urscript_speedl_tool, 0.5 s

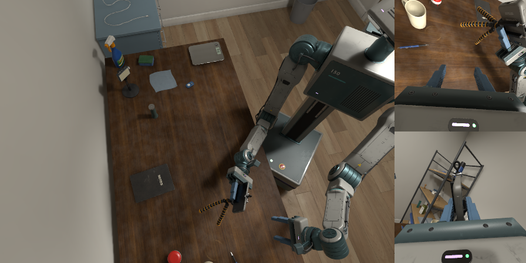R 146 952 138, -28 -31 -91, -72 -55 41, 24. L 296 968 33, -58 78 23, -10 -35 93, 62. Camera 1264, -1 91 41, 100 1 0

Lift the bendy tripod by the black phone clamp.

speedl(in_tool([-0.021, -0.120, 0.058, 0.66, -0.21, 0.03]), a=5) # right
rq_move(255) # right
speedl(in_tool([0.000, 0.000, 0.000, 0.00, 0.00, 0.00]), a=5) # left
rq_move(112) # left
